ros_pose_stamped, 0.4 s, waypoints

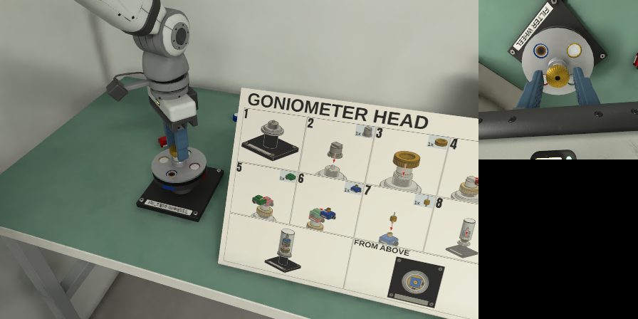R 543 -140 114, 0 0 -100, 67 74 0, 39. Base. Camera 54 -404 527, 75 21 -63, 27 -96 0
pose: {position: {x: 0.5431, y: -0.1405, z: 0.1145}, orientation: {x: -0.362, y: -0.932, z: 0.000, w: 0.002}}
gripper: {position: 0.0393}
base: {forward: 0.0000, left: 0.0000, turn_left: 0.000}

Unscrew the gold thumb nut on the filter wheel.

pose: {position: {x: 0.5433, y: -0.1402, z: 0.1151}, orientation: {x: -0.746, y: -0.666, z: 0.000, w: 0.002}}
